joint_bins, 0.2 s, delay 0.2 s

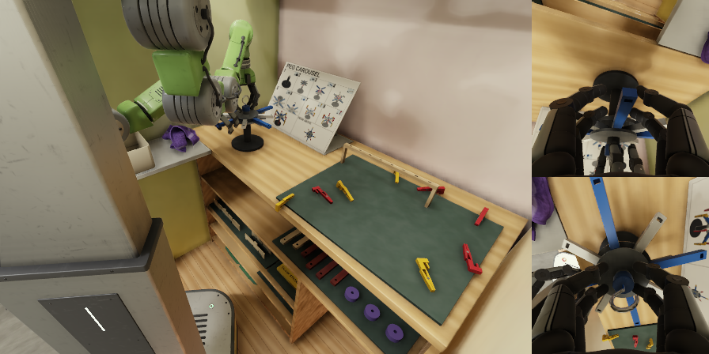R joints 14 12 53 53 110 159 163, 560 -314 169, 0 0 -100, 41 -91 0, 33, tips 19 -24 147, 18 26 147, -18 25 147, -18 -26 147. L joints -48 18 27 68 145 104 62, 490 -244 119, 32 -30 -90, 68 73 0, 39, tips 18 27 147, 18 -27 146, -18 -27 147, -18 22 144. Torso joints 755. Base. Camera -445 -316 558, 80 -7 -60, -8 -100 0

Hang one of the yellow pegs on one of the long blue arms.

128 127 150 111 117 140 117 65 128 128 128 128 128 128 128 127 128 128 129 128 128 128 128 128 128 128 128 79 128 128 128 128 128 128 128 128 128 128 128 128 128 128 128 128
